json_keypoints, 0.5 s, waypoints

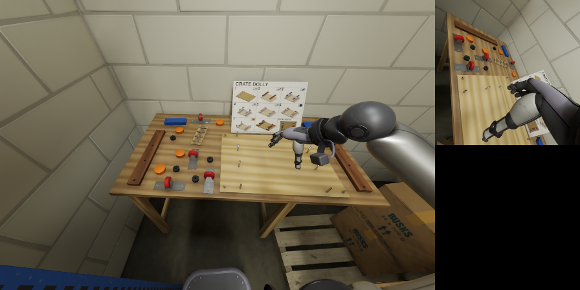R 403 -222 278, 0 0 -100, 89 46 0, 81, tips 13 -10 103, 18 89 104, 3 90 105, -11 90 102. Base. Head -4 46. Camera 131 -7 610, 70 -4 -71, -6 -100 0
{"arm": {"points": [402.8, -221.6, 398.3, 358.2, -244.9, 278.4, 447.7, -199.1, 278.3], "thumb": [12.5, -10.4, 103.3], "index": [17.8, 89.0, 104.3], "middle": [3.3, 89.6, 105.3], "ring": [-10.5, 89.9, 102.2]}, "base": [0.0, 0.0, 0.000], "head": [-0.062, 0.796]}

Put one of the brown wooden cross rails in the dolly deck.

{"arm": {"points": [431.9, -24.3, 398.5, 397.7, -61.2, 278.5, 466.0, 12.6, 278.4]}}
